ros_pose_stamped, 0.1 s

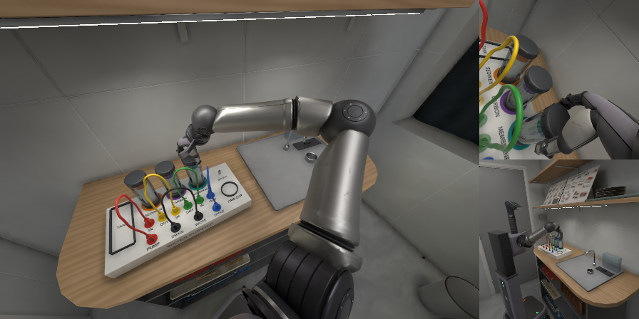R 503 -194 1032, -2 1 -100, 98 20 -2, 64, tips 13 1 105, 20 78 106, 5 78 105, -9 34 55. Base. Head -43 45. Camera 110 -57 1412, 52 -48 -70, -68 -74 0
pose: {position: {x: 0.5026, y: -0.1939, z: 1.0319}, orientation: {x: -0.631, y: -0.776, z: 0.002, w: 0.010}}
gripper: {position: 0.0645}
thumb: {thumb_x: 0.0126, thumb_y: 0.0009, thumb_z: 0.1048}
index: {index_x: 0.0200, index_y: 0.0778, index_z: 0.1055}
middle: {middle_x: 0.0051, middle_y: 0.0783, middle_z: 0.1053}
ring: {ring_x: -0.0085, ring_y: 0.0338, ring_z: 0.0552}
base: {forward: 0.0000, left: 0.0000, turn_left: 0.000}
head: {pan: -0.742, tilt: 0.780}

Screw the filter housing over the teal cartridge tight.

pose: {position: {x: 0.5039, y: -0.1959, z: 1.0332}, orientation: {x: -0.385, y: -0.923, z: -0.003, w: 0.001}}
gripper: {position: 0.0642}
index: {index_x: 0.0202, index_y: 0.0784, index_z: 0.1055}
middle: {middle_x: 0.0051, middle_y: 0.0785, middle_z: 0.1053}
ring: {ring_x: -0.0085, ring_y: 0.0338, ring_z: 0.0547}
